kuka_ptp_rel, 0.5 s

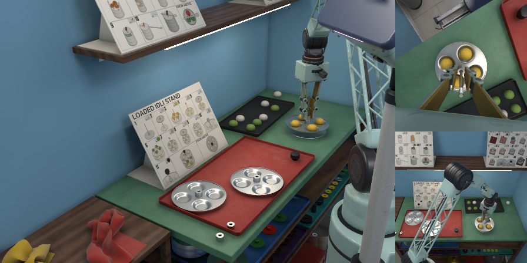R joints 53 31 109 0 40 -15, 455 -565 909, 0 0 -100, 61 79 0, 22. Torso joints 14. Camera -175 1226 1715, 51 -74 -43, -83 -56 -2

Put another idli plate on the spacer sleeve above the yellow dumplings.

PTP_REL {A1 0.09, A2 -0.05, A3 0.09, A4 0.33, A5 -0.15, A6 -0.34}
GRIP(53.3)
